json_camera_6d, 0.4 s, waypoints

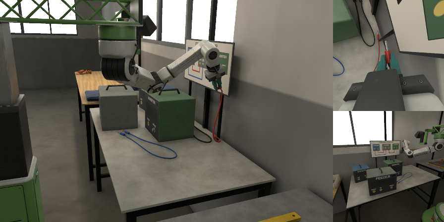R 282 -133 1448, 29 71 65, 90 -43 7, 14. Base. Camera 655, 3 -96 -29
{"arm": {"position": [0.282, -0.133, 1.448], "rotation": [-0.327, -0.562, 0.760, 0.900, -0.430, 0.069], "gripper": 0.014}, "base": [0.000, 0.000, 0.000]}

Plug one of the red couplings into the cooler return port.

{"arm": {"position": [0.284, -0.140, 1.442], "rotation": [-0.329, -0.560, 0.761, 0.899, -0.432, 0.070], "gripper": 0.000}, "base": [0.000, 0.000, 0.000]}
